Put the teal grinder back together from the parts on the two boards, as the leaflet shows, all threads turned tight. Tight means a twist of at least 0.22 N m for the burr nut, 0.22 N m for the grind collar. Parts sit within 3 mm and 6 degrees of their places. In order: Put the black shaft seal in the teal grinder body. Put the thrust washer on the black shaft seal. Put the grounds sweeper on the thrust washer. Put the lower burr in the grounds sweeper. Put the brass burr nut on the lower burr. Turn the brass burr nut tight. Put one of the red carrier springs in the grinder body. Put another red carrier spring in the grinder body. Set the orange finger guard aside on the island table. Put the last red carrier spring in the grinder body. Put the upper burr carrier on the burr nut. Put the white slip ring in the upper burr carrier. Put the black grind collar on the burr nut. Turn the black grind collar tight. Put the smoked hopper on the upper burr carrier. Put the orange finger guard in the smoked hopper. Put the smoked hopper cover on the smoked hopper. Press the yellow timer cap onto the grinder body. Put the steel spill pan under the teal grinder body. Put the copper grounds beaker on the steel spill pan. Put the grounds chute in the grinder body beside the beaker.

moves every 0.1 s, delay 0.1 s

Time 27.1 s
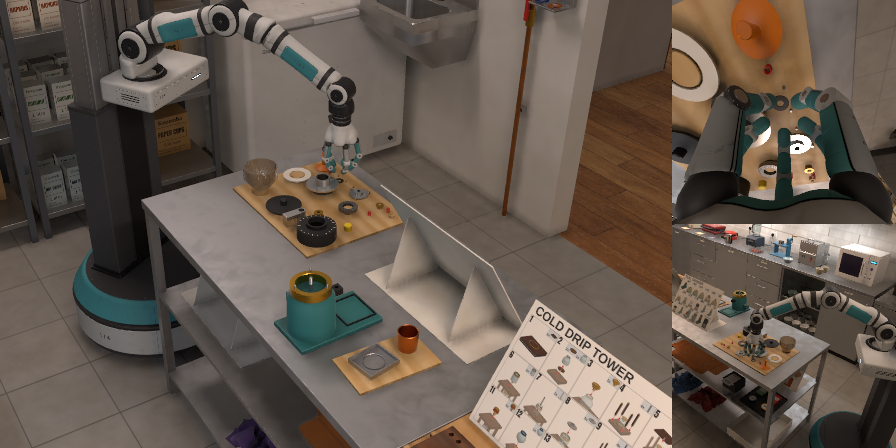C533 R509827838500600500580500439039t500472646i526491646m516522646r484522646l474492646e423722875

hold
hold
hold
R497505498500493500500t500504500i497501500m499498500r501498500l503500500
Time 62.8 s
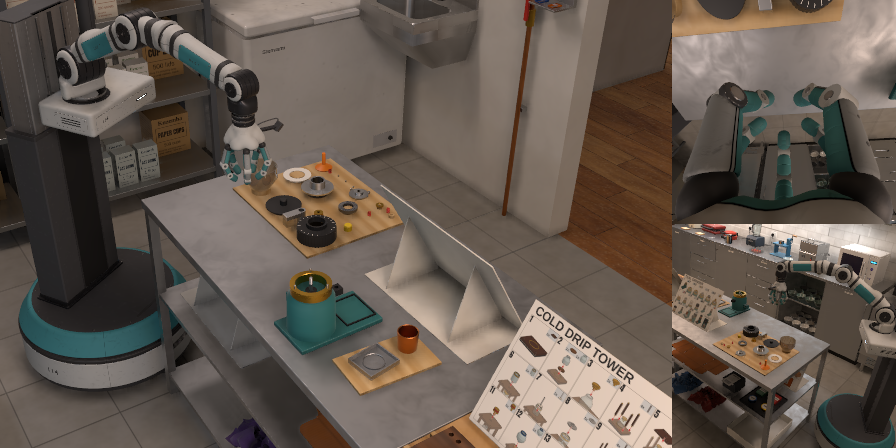C533 R448784750500600500457500410048t500468647i530490646m518526646r481526646l470490646e372710816

B538562499
B538562500
B538560500
B537559500
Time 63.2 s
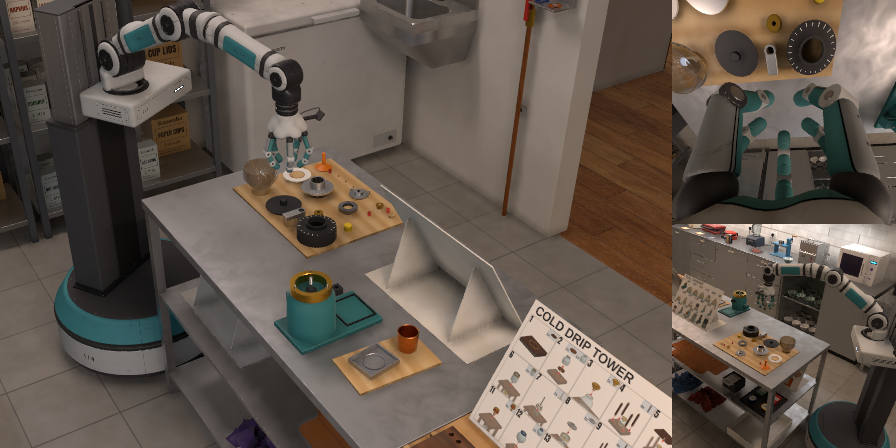C533 R475784767500600500457500410048t500468647i530490646m518526646r481526646l470490646e399710833

B536557500
B535555499
B533552499
B531549500
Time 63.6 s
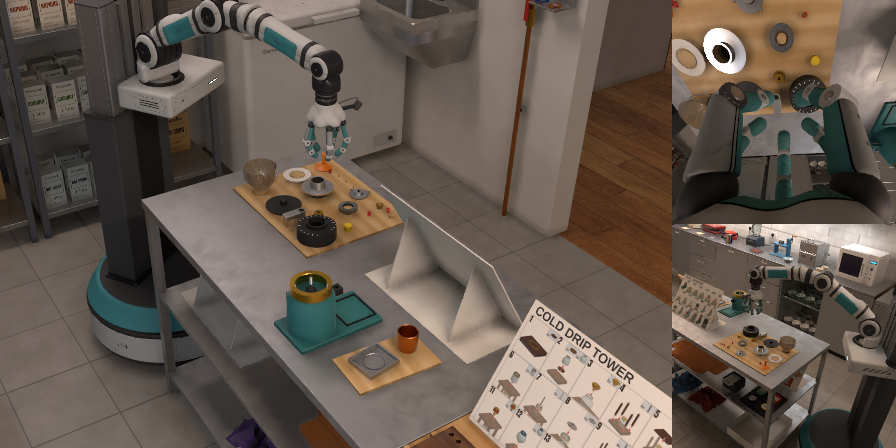C533 R500784783500600500457500410048t500468647i530490646m518526646r481526646l470490646e424709849

B528545500
B526541500
B524537500
B521533499
